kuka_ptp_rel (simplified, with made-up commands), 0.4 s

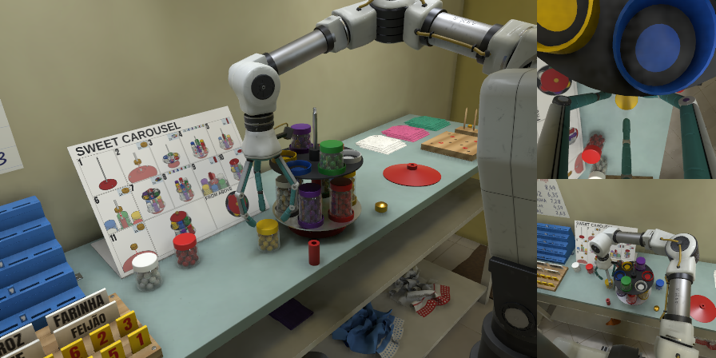R joints 113 5 -113 83 -70 72 99, 495 130 85, 0 0 -100, -89 46 0, 65, tips 0 -39 200, 34 19 199, -34 20 199. Torso joints 286. Base. Camera -122 618 527, 71 -58 -41, -65 -76 -6

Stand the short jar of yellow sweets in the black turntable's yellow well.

PTP_REL {A1 -0.49, A2 -0.06, A3 -0.32, A4 -0.02, A5 -0.40, A6 -0.45, A7 0.07}
GRIP(58.0)
SET_thumb({thumb_x 0.0, thumb_y 4.8, thumb_z 0.5})
SET_index({index_x -4.3, index_y -2.1, index_z -0.1})
SET_middle({middle_x 3.7, middle_y -2.3, middle_z -0.1})
